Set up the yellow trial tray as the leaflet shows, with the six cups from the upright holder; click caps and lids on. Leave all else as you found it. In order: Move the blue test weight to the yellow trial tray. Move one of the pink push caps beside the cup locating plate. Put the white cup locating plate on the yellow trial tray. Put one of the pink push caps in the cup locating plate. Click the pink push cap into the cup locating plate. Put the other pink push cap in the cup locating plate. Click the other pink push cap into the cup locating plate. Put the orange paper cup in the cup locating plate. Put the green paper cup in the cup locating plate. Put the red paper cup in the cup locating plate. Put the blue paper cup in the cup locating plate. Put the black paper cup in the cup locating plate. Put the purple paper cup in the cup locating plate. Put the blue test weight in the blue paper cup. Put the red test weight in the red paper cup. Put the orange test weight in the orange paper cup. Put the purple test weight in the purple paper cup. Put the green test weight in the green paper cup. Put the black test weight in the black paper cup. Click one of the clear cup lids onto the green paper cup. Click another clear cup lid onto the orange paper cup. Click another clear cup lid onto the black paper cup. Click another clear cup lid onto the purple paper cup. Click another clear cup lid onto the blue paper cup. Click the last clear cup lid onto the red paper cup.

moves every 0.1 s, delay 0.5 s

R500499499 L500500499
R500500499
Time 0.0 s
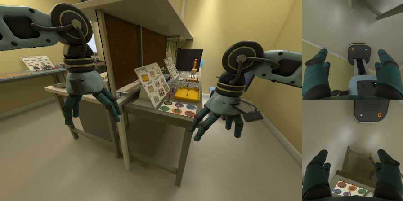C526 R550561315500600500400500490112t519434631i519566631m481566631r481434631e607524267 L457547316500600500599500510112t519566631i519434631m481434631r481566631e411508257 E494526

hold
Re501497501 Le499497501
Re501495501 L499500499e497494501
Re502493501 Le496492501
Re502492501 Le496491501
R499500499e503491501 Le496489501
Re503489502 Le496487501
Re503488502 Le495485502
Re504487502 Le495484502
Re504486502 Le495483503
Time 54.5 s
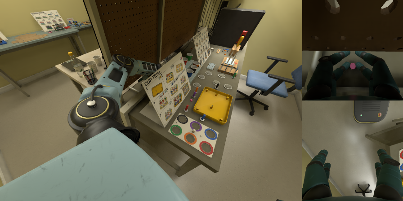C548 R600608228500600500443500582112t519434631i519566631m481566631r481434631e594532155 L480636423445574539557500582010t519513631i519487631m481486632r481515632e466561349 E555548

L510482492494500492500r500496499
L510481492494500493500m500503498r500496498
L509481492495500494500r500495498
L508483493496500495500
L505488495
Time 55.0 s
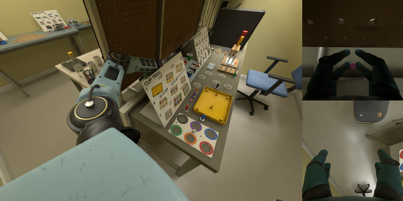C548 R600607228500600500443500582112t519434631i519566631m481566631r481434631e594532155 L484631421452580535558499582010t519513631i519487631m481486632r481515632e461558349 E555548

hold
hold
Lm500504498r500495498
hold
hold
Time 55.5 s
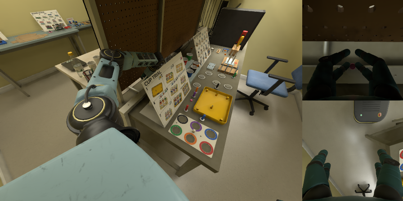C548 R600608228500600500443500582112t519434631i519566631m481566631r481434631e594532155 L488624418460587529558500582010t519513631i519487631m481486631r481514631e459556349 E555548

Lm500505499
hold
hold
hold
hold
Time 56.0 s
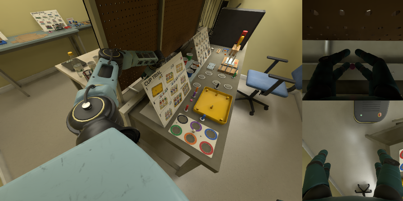C548 R600608228500600500443500582112t519434631i519566631m481566631r481434631e594532155 L489623417460587528558500582010t519513631i519487631m481486631r481513631e458555349 E555548

L496507501502500501500
L492515504503500504500m500506499
L488520507505500506500r500495498
L487521508506500508500m500506498
L486520508507500510500
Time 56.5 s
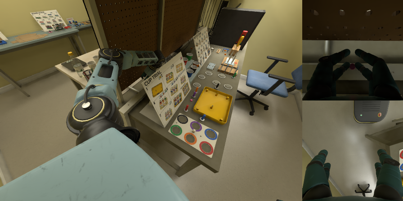C548 R600608228500600500443500582112t519434631i519566631m481566631r481434631e594532155 L489623417460587528558500582010t519513631i519487631m481486631r481513631e458555349 E555548

L487518508508500511500
L489514506507500509500
L491511505505500507500r500494498
L493508503
L495506502502500502500
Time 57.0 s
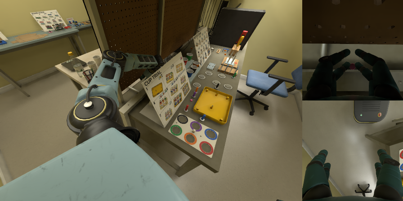C548 R600607228500600500443500582112t519434631i519566631m481566631r481434631e594532155 L485629420455583532557500582010t519513631i519487631m481486632r481514631e461558349 E555548

L497504500r500493498
hold
hold
hold
Lt500506500i500494501m500499499r500499499
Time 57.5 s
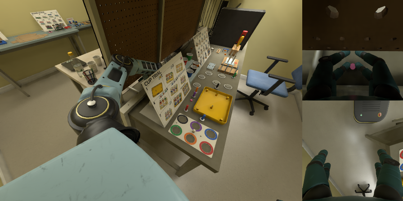C548 R600608228500600500443500582112t519434631i519566631m481566631r481434631e594532154 L480636424445574539557500582010t519513631i519487631m481487631r481514631e466562349 E555548

Lt500507500m500497499r500501499
Li500495500m500496499r500502499
Lt500502500m500496499r500503499
L499500499m500495500r500504500
Li500499500r500504501
Lm500495501r500505501
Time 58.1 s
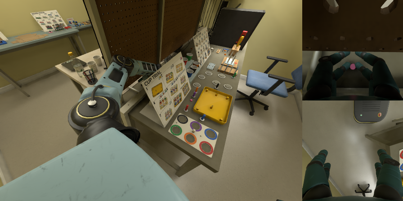C548 R600608228500600500443500582112t519434631i519566631m481566631r481434631e594532155 L480637424444573539557499582012t519514631i519486631m481487631r481514631e466562350 E555548

hold
Lm500496502r500505502
hold
Lr500504502
L500500499r500504501
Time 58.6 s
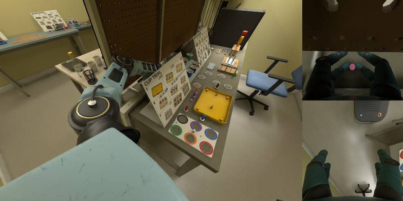C548 R600608228500600500443500582112t519434631i519566631m481566631r481434631e594532155 L480637424444573539557500582022t519519631i519481631m481483629r481516630e466562350 E555548

L501500498m500498501
L502500498
L502500498
L502500498m500499501
Lr500501501
Lm500500501r500500501
hold
Lr500499500
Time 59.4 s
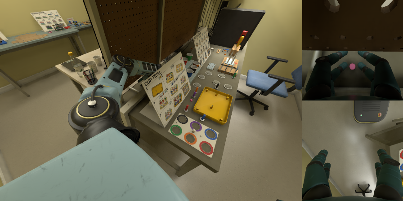C548 R600608228500600500443500582112t519434631i519566631m481566631r481434631e595532155 L480636424444573539557500582022t519519631i519481631m481479631r481521631e466562350 E555548

Lm500501500r500498500
hold
Lr500498499
Lm500502499r500498499
Lr500498499
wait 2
Lr500501500
hold
L500499499
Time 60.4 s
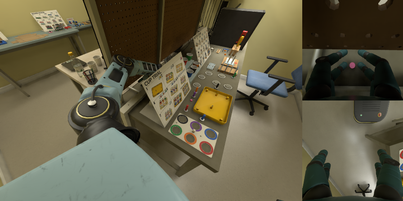C548 R600608228500600500443500582112t519434631i519566631m481566631r481434631e595532155 L481636423444573539557500582022t519519631i519481631m481479632r481520631e467562350 E555548

Lm500502500
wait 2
Lt500495500i500505500m500506500r500495500
hold
L499500498t500495500i500505500r500495500
Lt500498499i500503499m500503499r500497499
Lt500495498i500507497m500508497r500493497
Lt500499500i500501500m500501500r500497500
L500499499
hold
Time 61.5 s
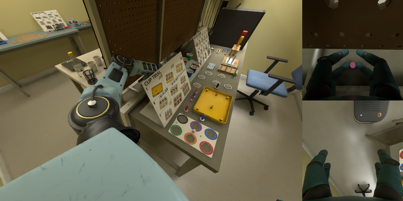C548 R600607228500600500443500582112t519434631i519566631m481566631r481434631e594532155 L481636423444573539557500582015t519515631i519484631m481485631r481516631e466562349 E555548

Lr500497500
hold
Lr500497499
Lr500496499
Lm500503499
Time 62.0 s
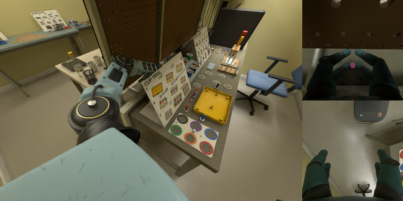C548 R600608228500600500443500582112t519434631i519566631m481566631r481434631e594532155 L481636423444573539557500582010t519513631i519487631m481486631r481515632e466562350 E555548

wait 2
Lr500496499
hold
L500496498499500499500m500504499
L502492497498500497500
L505486495496500494500r500495498
L509483493494500490500
L511478491492500488500m500505499
L513476490491500487500
L513475490492500489500m500506498
L512476491493500491500
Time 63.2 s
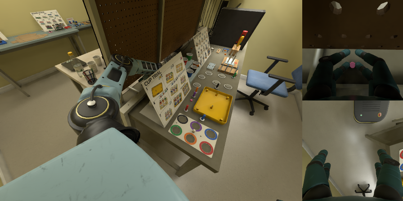C548 R600608228500600500443500582112t519434631i519566631m481566631r481434631e594532154 L481635422446575538557500582010t519513631i519487631m481485632r481514632e465561349 E555548

L512476495495501494500
L513477499497502496500
L510484500r500495498
Lm500506497
L501497499
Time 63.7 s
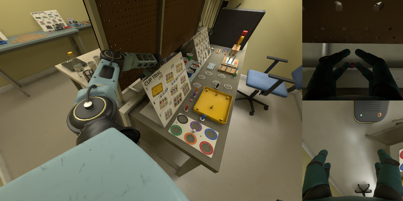C548 R600607228500600500443500582112t519434631i519566631m481566631r481434631e595532155 L487626419460587529557499582010t519513631i519487631m481485632r481514631e459557349 E555548

hold
Lm500506498
Lr500494498
L500498499
Re501500501 L505491500500501499500e506494501
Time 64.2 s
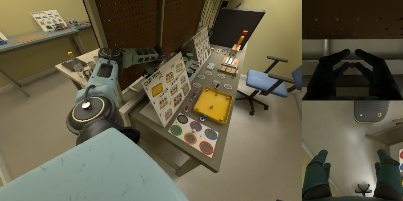C548 R600608228500600500443500582112t519434631i519566631m481566631r481434631e594532155 L491619418464590526559500581010t519513631i519487631m481486631r481514631e459555349 E555548

L511482501499502499500
L516473502499504498500
L518469502499505498500r500493497
L519466503498506498500m500507498
L519464502498507498500
L520461501498508498500
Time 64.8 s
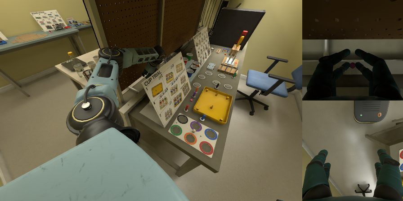C548 R600608228500600500443500582112t519434631i519566631m481566631r481434631e595532154 L492618418465590526559500581010t519513631i519487631m481486631r481514631e459554349 E555548

L521459499498510497500
L521456497498512497500r500493498
L522454495498514498500
L523452493498516498500
L525451489497517498500
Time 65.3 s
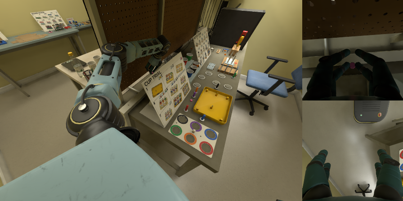C548 R600608228500600500443500582112t519434631i519566631m481566631r481434631e595532154 L500606420469592526565500576010t519513631i519487631m481486631r481514631e464550350 E555548

L527454485497518498500m500508498
L528459482498518499500
L529467480499517499500
L529474478499516500500m500508497
L527483477499514500500
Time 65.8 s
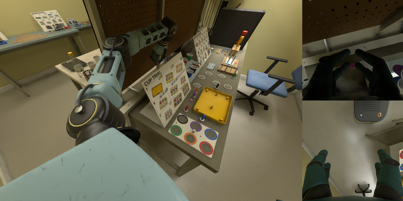C548 R600608228500600500443500582112t519434631i519566631m481566631r481434631e595532154 L510586419478594528578500562010t519513631i519487631m481486631r481514631e468544349 E555548

L526489476499512500500r500492497
L525495475499511499500
L525499474500510499500
L525504473500510500500e504498499
L526506471500511500500
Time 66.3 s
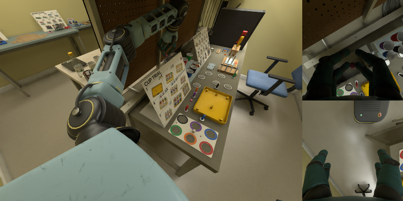C548 R600608228500600500443500582112t519434631i519566631m481566631r481434631e595532155 L522569412488595530592500539010t519513631i519487631m481486632r481514631e473538348 E555548

L527509469500511500500r500491497
L527512466500511500500m500508496
L527515464501511500500
L527516463501512500500
L527517463502511500500
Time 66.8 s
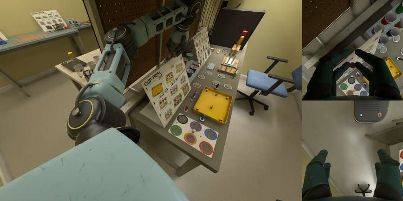C548 R600608228500600500443500582112t519434631i519566631m481566631r481434631e594532155 L534567401493595531597500523010t519513631i519487631m481487632r481514631e474537348 E555548

L526519462502511499500
L527521461502510499500
L527522460503510499500r500491497
L529524459503510499500m500508497e518501497
L530526457504510499500
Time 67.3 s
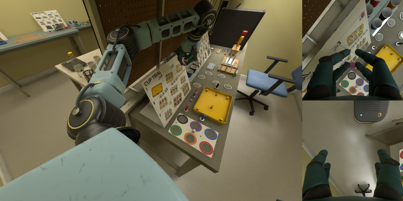C548 R600608228500600500443500582112t519434631i519566631m481566631r481434631e594532155 L548574385499594534600500504010t519513631i519487631m481487631r481514631e477538348 E555548

L531528456505510499500
L531530456506510499500
L529529459506509498500
L527528463505508498500
L524527466505507498500r500490496
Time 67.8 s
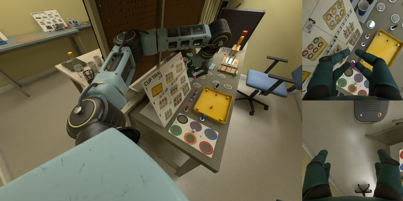C548 R600608228500600500443500582112t519434631i519566631m481566631r481434631e594532155 L560582370504592538599500490010t519513631i519487631m481486631r481514631e481539347 E555548

L522526469505507498500
L521525471506507498500
L520525473506507497500m500508498
L519526474506507497500
L518527475505508497500
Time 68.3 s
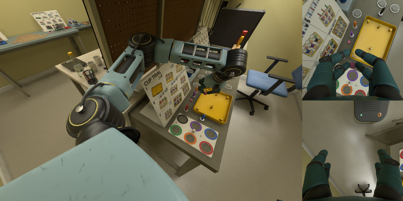C548 R600607228500600500443500582112t519434631i519566631m481566631r481434631e594532155 L573595352511589545597500476010t519513631i519487631m481486631r481514631e492541345 E555548

L517528475506508497500m500509497r500491497
L517530476506509497500
L517533475507510496500m500510497
L517535475507511496500
L516533477506511496500m500510496
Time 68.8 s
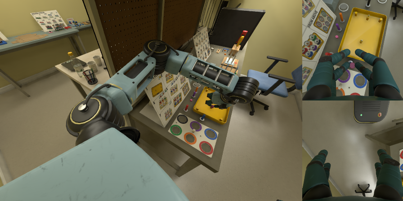C548 R600607228500600500443500582112t519434631i519566631m481566631r481434631e594532155 L583607339518584551594500466010t519513631i519487631m481486631r481513631e504546340 E555548

L513529480506510496500
L508519487504507497500m500510496
Lm500510496
hold
hold
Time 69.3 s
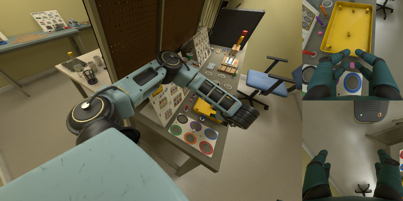C548 R600607228500600500443500582112t519434631i519566631m481566631r481434631e594532155 L592621328529578556589500453010t519513631i519487631m481486632r481513631e513553334 E555548

Lr500491497
hold
Lm500510495
L498500501r500491497
hold
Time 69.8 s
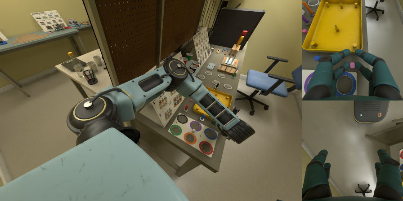C548 R600608228500600500443500582112t519434631i519566631m481566631r481434631e594532155 L596629323537573557584500445010t519513631i519487631m481486632r481513631e517557330 E555548

Lm500510496
L499499501
hold
Lr500491496
hold
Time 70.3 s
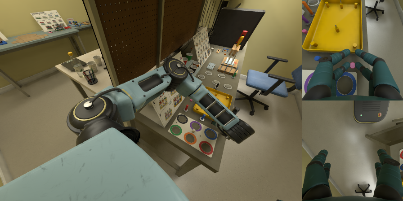C548 R600608228500600500443500582112t519434631i519566631m481566631r481434631e594532155 L596628323537573557584500445010t519513631i519487631m481487631r481514631e517557331 E555548

L499501500m500509497r500490496
L499506500
L499511500r500490496
L499513501m500509497e504506496
L499514501e502505497
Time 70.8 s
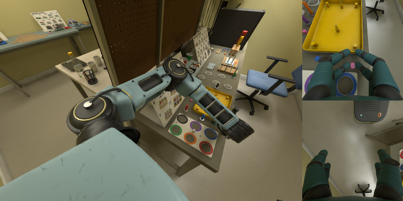C548 R600608228500600500443500582112t519434631i519566631m481566631r481434631e594532155 L596629324537573557584500445010t519513631i519487631m481487630r481514632e517557331 E555548

L499514501e503506496
L499512500m500509497
L499507500
L499503500m500509498r500490496
hold
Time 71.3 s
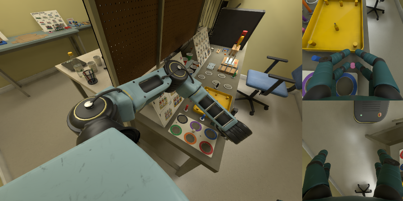C548 R600607228500600500443500582112t519434631i519566631m481566631r481434631e594532155 L596632324537573557584500445010t519513631i519487631m481487631r481514631e517559330 E555548

Lm500510497
hold
Lt500507500i500493500m500503497r500498497
Lm500502497r500499497
Lm500501497r500500498
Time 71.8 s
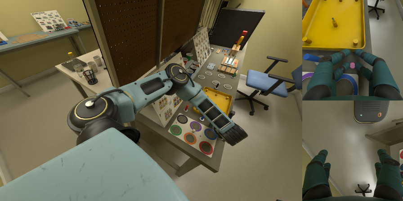C548 R600608228500600500443500582112t519434631i519566631m481566631r481434631e594532155 L596637324537573557584500445010t519513631i519487631m481486632r481513631e518561329 E555548

Lm500500498r500501499
L499497500m500499499r500501500
L499491500m500498500r500502500
L498484500499499500500m500498500r500503500
L497476498498498501500m500496501r500504501
L495468496495496503500m500496502r500503502
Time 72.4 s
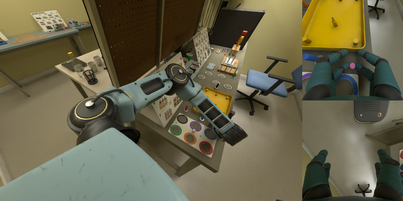C548 R600608228500600500443500582112t519434631i519566631m481566631r481434631e594532155 L596637324537573557584500445022t519519631i519481631m481485630r481514629e518561329 E555548

L490461493492493505500
L488456491489489506500r500501501
L485458488487486507500
L484462487486484507500
L483468487486484506500
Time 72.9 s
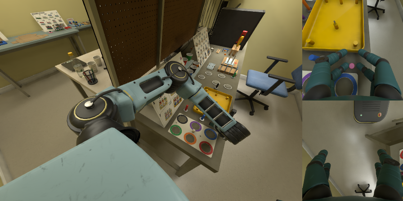C548 R600608228500600500443500582112t519434631i519566631m481566631r481434631e594532155 L596631323536575556584500446024t519520631i519480631m481482630r481518629e517557330 E555548

L483473488486483505500
L483478488486483504500
L483482489487482504500
L483485489487481503500
L483487490488481502500
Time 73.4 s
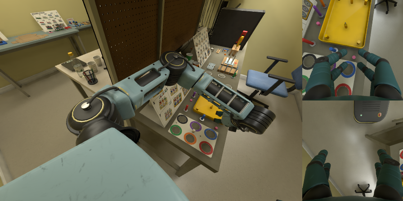C548 R600608228500600500443500582112t519434631i519566631m481566631r481434631e594532155 L591615319521585548592499460024t519520631i519480631m481480631r481520631e515551332 E555548

L483490489488481501500
L483492490489482501500
L486494492490485501500
L490495494493489500500
L494497497496494500500
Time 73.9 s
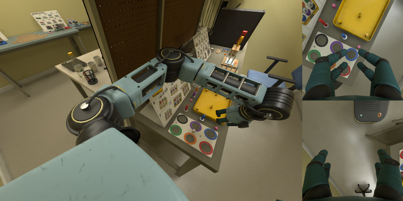C548 R600608228500600500443500582112t519434631i519566631m481566631r481434631e594532155 L583606314506594533599499485024t519520631i519480631m481480631r481520631e514548333 E555548

hold
hold
hold
hold
hold
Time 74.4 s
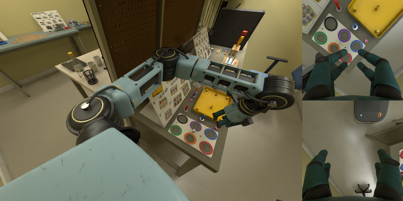C548 R600608228500600500443500582112t519434631i519566631m481566631r481434631e594532155 L577602309499598519599499510024t519520631i519480631m481480631r481520631e511549336 E555548

L498500499
hold
hold
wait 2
B501498503
B501494508
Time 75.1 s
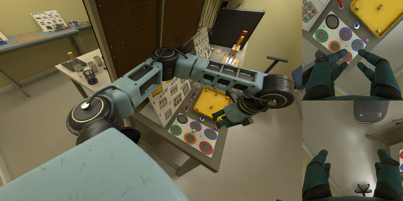C548 R600608228500600500443500582112t519434631i519566631m481566631r481434631e594532155 L577602309498598517599500512024t519520631i519480631m481480631r481520631e510549336 E555548

B502490513
L500500499 B504486518
B505482523
B505479528
B506476533
B508472538
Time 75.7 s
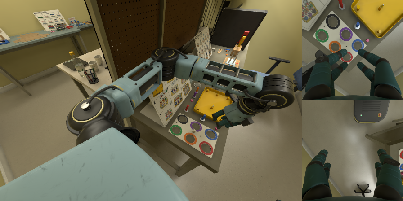C548 R600608228500600500443500582112t519434631i519566631m481566631r481434631e594532154 L577602308498599517599500512024t519520631i519480631m481480631r481520631e511549336 E555548

B509468542
B510465546
B511462551
B512459555
B513457559
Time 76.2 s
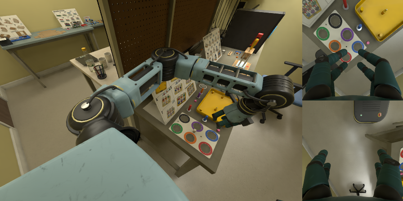C548 R600608228500600500443500582112t519434631i519566631m481566631r481434631e592532154 L577602309498598517599500512024t519520631i519480631m481480631r481520631e511549337 E555548

B514454562
B514451565
B515449569
B516447572
B517445575
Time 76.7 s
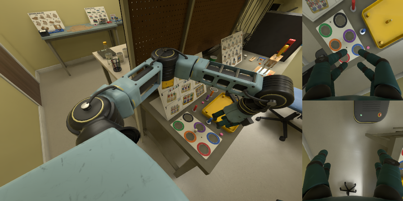C548 R600608228500600500443500582112t519434631i519566631m481566631r481434631e591532154 L577602309498598517599500512024t519520631i519480631m481480631r481520631e511549337 E555548

B518443577
B519441579
B519440581
B520439584
B520438585
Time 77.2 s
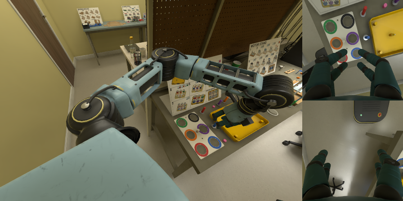C548 R600608229500600500443500582112t519434631i519566631m481566631r481434631e590532154 L577602309498598517599500512024t519520631i519480631m481480631r481520631e512549338 E555548

B520437586
B520436586
B521436587
B521436587
B521436587
